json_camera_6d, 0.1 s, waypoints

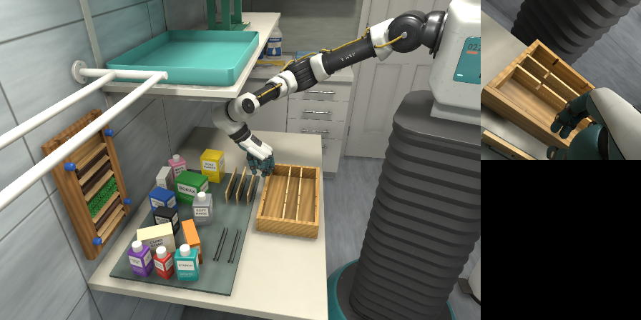R 62 37 1058, -2 84 53, 98 12 -16, 15, tips 15 32 125, 23 62 126, 6 62 125, -10 40 66, -21 39 59. Base. Camera 696, -2 -84 -54
{"arm": {"position": [0.062, 0.037, 1.058], "rotation": [0.194, -0.522, 0.830, 0.981, 0.117, -0.156], "gripper": 0.015, "thumb": [0.015, 0.032, 0.125], "index": [0.023, 0.062, 0.126], "middle": [0.006, 0.062, 0.125], "ring": [-0.010, 0.040, 0.066], "little": [-0.021, 0.039, 0.059]}, "base": [0.000, 0.000, 0.000]}

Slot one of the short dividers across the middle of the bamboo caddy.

{"arm": {"position": [0.040, 0.042, 1.079], "rotation": [0.194, -0.530, 0.825, 0.981, 0.130, -0.146], "gripper": 0.015, "thumb": [0.015, 0.032, 0.125], "index": [0.023, 0.061, 0.126], "middle": [0.006, 0.061, 0.125], "ring": [-0.010, 0.040, 0.066], "little": [-0.021, 0.039, 0.059]}, "base": [0.000, 0.000, 0.000]}
